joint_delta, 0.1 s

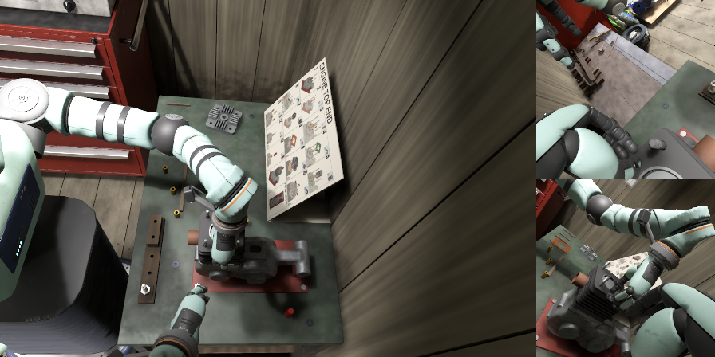R joints 60 43 6 112 135 -130 37, 476 -185 1080, 8 20 -98, 37 91 21, 49, tips 12 -3 105, 13 82 105, 6 37 62. L joints 94 17 -37 71 126 -134 27, 516 -42 1023, -2 35 -94, 0 94 35, 5, tips 14 -35 101, 18 -51 104, 4 -53 104. Torso joints 188. Base. Camera 512 -331 1797, 12 51 -85, 99 -2 13

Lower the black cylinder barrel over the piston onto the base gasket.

R501501500501501500501499t500500500i500500500m500500501 L499501499501501499501499t500504501i500502500m500501500 B500500500
